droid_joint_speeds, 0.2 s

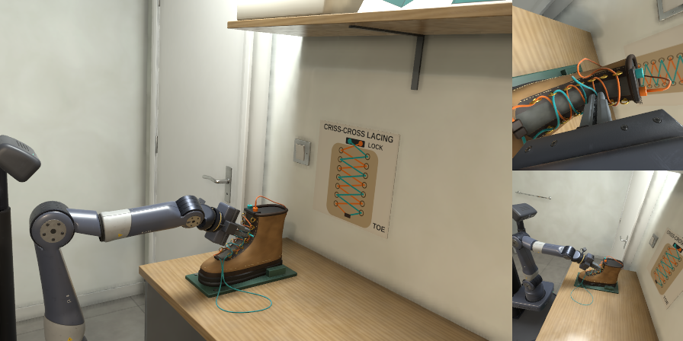R joints 9 1 83 27 36 -116, 567 -22 153, 90 12 -43, 43 0 90, 3. Torso joints 172. Base. Camera -205 -1167 642, 56 80 -21, 83 -56 6

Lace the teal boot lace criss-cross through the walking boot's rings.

[0.01, -0.01, 0.02, 0.03, -0.02, 0.04, 0.83, 0.000, 0.000, 0.000, 0.00]
